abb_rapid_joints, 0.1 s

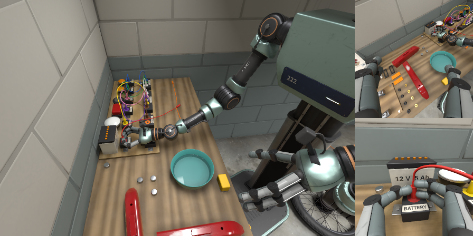R joints 17 7 54 -111 -23 -150, 691 -399 61, 90 -42 -11, -42 -91 4, 3, tips 0 -11 129, 12 8 129, -12 10 131. L joints 22 4 136 40 -109 60, 496 119 363, 57 -56 -61, -79 -57 -22, 126, tips 0 75 145, 12 -74 147, -12 -74 147. Torso joints 781. Base. Camera 741 214 710, -37 -64 -67, -88 48 2
T_ROB_R: MoveAbsJ [17.4,7.0,53.7,-110.9,-23.5,-149.9], vmax, fine, tool0;
T_ROB_R: g_MoveTo 3.1;
T_ROB_R: Set_thumb [0.0,-11.2,129.1];
T_ROB_R: Set_index [11.5,8.0,129.4];
T_ROB_R: Set_middle [-11.5,10.0,131.1];
T_ROB_L: MoveAbsJ [22.1,4.3,135.7,40.3,-108.6,60.2], vmax, fine, tool0;
T_ROB_L: g_MoveTo 126.1;
T_ROB_L: Set_thumb [0.0,75.1,145.4];
T_ROB_L: Set_index [11.5,-74.1,146.5];
T_ROB_L: Set_middle [-11.5,-74.1,146.5];
Set_torso [781.3];
Set_base [0.0,0.0,0.0];

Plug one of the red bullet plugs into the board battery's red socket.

T_ROB_R: MoveAbsJ [17.6,6.9,50.7,-113.7,-23.2,-146.8], vmax, fine, tool0;
T_ROB_R: g_MoveTo 0.0;
T_ROB_R: Set_thumb [0.0,9.9,112.8];
T_ROB_R: Set_index [11.5,-8.5,119.2];
T_ROB_R: Set_middle [-11.5,-9.8,118.7];
T_ROB_L: MoveAbsJ [22.6,3.3,135.0,39.4,-109.2,59.5], vmax, fine, tool0;
Set_torso [780.1];
Set_base [0.0,0.1,0.0];
